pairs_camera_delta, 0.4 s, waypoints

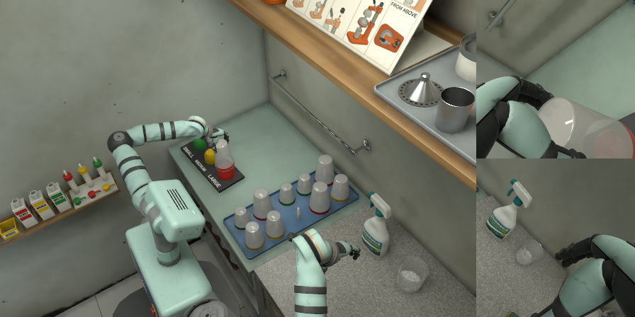R 262 276 1137, 11 68 72, 87 -42 26, 81, tips 13 -10 103, 18 89 104, 3 90 105. L -73 -53 1836, 12 69 72, -64 61 -47, 57, tips 13 -5 105, 18 -74 106, 3 -74 105. Base. Camera 1478, -12 -68 -72

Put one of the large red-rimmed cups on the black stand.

R: position x=+1 y=+0 z=+0 | L: position x=-4 y=+0 z=+8 rotation rx=+0.1 ry=-0.4 rz=-0.2 grip=-15 thumb thumb_x=+0 thumb_y=-14 thumb_z=+0 index index_x=-1 index_y=+9 index_z=+0 middle middle_x=+0 middle_y=+5 middle_z=+0 | base forward=+0 left=+0 turn_left=+0.0
